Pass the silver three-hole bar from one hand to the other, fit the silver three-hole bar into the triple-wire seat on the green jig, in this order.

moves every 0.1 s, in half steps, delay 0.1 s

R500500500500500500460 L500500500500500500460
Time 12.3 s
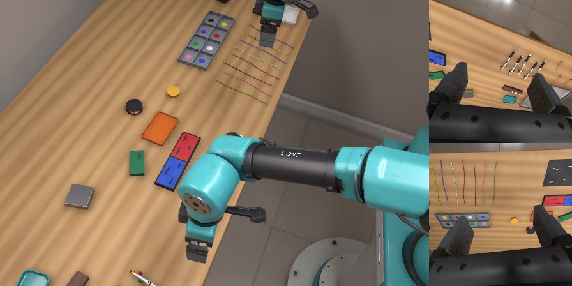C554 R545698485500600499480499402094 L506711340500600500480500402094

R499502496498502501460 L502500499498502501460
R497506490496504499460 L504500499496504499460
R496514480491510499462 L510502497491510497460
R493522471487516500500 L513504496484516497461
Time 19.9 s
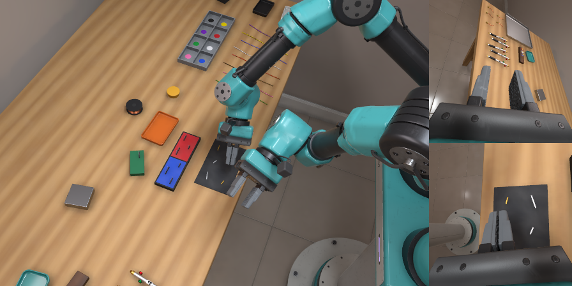C554 R524759417491569428402508520002 L524718366443535426419461544032

R489462510488498468500 L505514555479532501500
R490462514489496468500 L508514556482532502500
R492462513491494467500 L509516560482532504500
R492464513495494466500 L508518563482532504500
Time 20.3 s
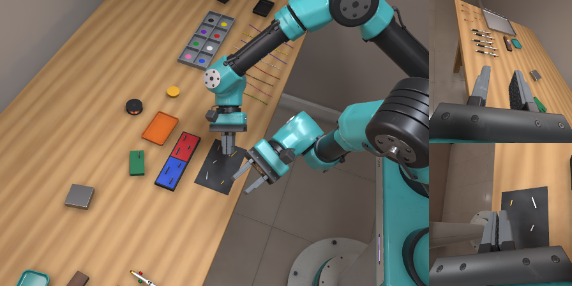C554 R522750420507562422407532517002 L526721378426524438433469567032

R492464513500494466500 L507520567483532506500
R492464515502492468500 L508520571485532507500
R492464515504492467500 L510520577485534507500
R494466515507492468500 L512522580486534509500
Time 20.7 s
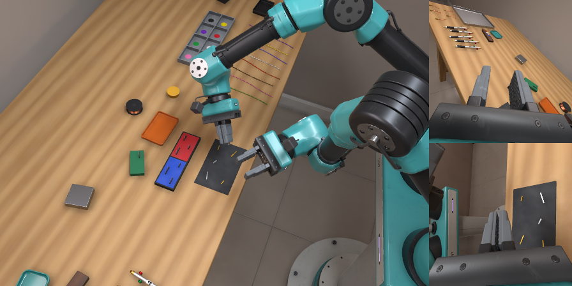C554 R520742423526557422417554512002 L528725393412514455453476585032

R494466515509492470500 L511526585489534510500
R495468516511490469500 L511526587489534512500
R496472514512492473500 L513526591492534513500
R497478511512494477500 L511526591494532513500
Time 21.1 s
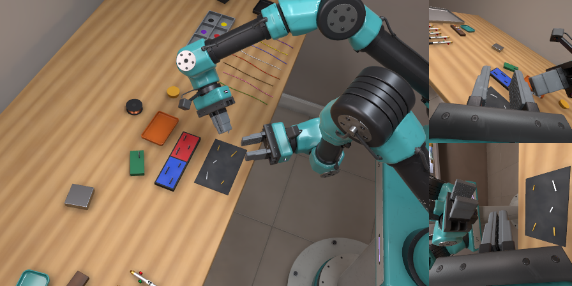C554 R519735427545553428432572511002 L531730411402504478478483596032

R498484507507494483500 L501520582495528512500
R499490504505496490500 L492510566497522509500
L480496542498516507500
R500498500 L473484521499510504500
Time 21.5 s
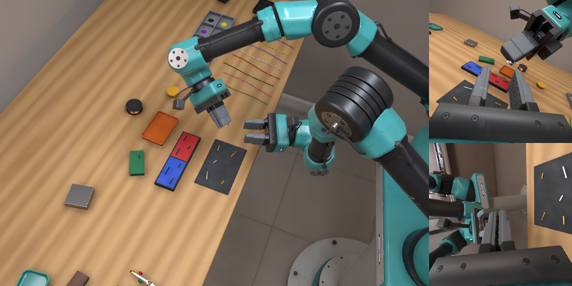C554 R518731429554552434441579514002 L532734429400495498499486599032

L475484508
L482488502
L489494499
hold
